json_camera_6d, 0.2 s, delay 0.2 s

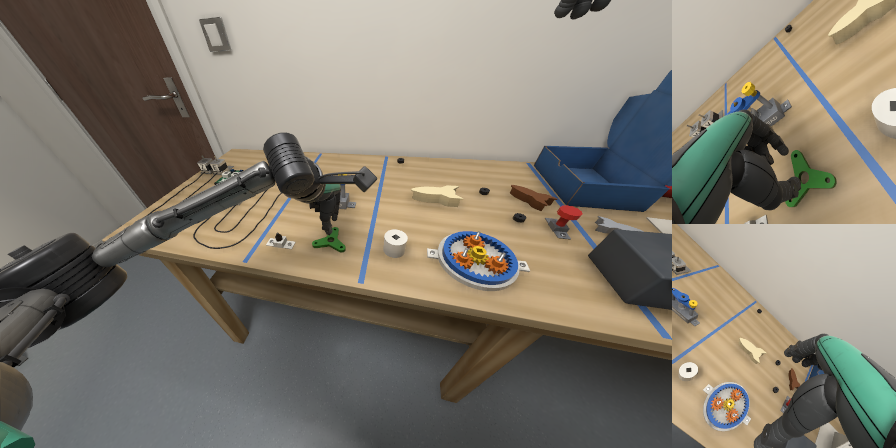R 238 -189 186, 6 75 66, 9 -66 74, 96, tips 15 -12 123, 21 106 124, 4 106 125, -13 107 122, -28 104 102. L -10 -4 502, 7 74 67, -25 66 -71, 17, tips 15 -24 124, 15 -70 126, 7 -43 74, -10 -40 66, -21 -40 59. Base. Camera 384, -7 -75 -66
{"right": {"position": [0.238, -0.189, 0.186], "rotation": [-0.994, -0.015, 0.112, 0.093, -0.665, 0.741], "gripper": 0.096, "thumb": [0.015, -0.012, 0.123], "index": [0.021, 0.106, 0.124], "middle": [0.004, 0.106, 0.125], "ring": [-0.013, 0.107, 0.122], "little": [-0.028, 0.104, 0.102]}, "left": {"position": [-0.010, -0.004, 0.502], "rotation": [0.966, 0.118, -0.230, -0.249, 0.663, -0.706], "gripper": 0.017, "thumb": [0.015, -0.024, 0.124], "index": [0.015, -0.070, 0.126], "middle": [0.007, -0.043, 0.074], "ring": [-0.010, -0.040, 0.066], "little": [-0.021, -0.040, 0.059]}, "base": [0.000, 0.000, 0.000]}

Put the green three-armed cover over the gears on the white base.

{"right": {"position": [0.238, -0.189, 0.186], "rotation": [-0.994, -0.015, 0.112, 0.093, -0.664, 0.742], "gripper": 0.096, "thumb": [0.015, -0.012, 0.123], "index": [0.021, 0.106, 0.124], "middle": [0.004, 0.106, 0.125], "ring": [-0.013, 0.107, 0.122], "little": [-0.028, 0.104, 0.102]}, "left": {"position": [-0.014, -0.003, 0.498], "rotation": [0.910, 0.226, -0.347, -0.408, 0.634, -0.657], "gripper": 0.039, "thumb": [0.015, -0.007, 0.124], "index": [0.015, -0.087, 0.125], "middle": [0.007, -0.043, 0.074], "ring": [-0.010, -0.040, 0.065], "little": [-0.021, -0.040, 0.059]}, "base": [0.000, 0.000, 0.000]}
